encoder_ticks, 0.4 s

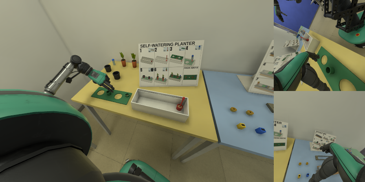R joints 64 71 -19 129 -116 91 -118, 476 -269 354, 29 17 -94, 93 -27 24, 96, tips 15 -12 123, 21 106 124, 4 106 125, -13 107 122, -28 104 102. L joints -9 59 34 91 100 -94 -106, 389 490 74, 33 1 -94, -1 100 0, 96, tips 15 12 123, 23 -105 124, 6 -100 125, -10 -40 66, -22 -39 59. Torso joints 229. Base. Head 32 38. Camera 134 46 481, 56 42 -71, 53 -84 -8
2772,2854,1832,3521,731,3085,701,96,15,-12,123,21,106,124,4,106,125,-13,107,122,-28,104,102,1946,2716,2432,3086,3188,978,845,96,15,12,123,23,-105,124,6,-100,125,-10,-40,66,-22,-39,59,229,0,0,2048,2418,2486

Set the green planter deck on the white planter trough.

2773,2853,1831,3521,731,3085,701,96,15,-12,123,21,106,124,4,106,125,-13,107,122,-28,104,102,1946,2707,2421,3075,3183,985,826,85,15,3,124,23,-92,125,6,-93,125,-10,-40,65,-21,-39,59,229,0,0,2048,2418,2486
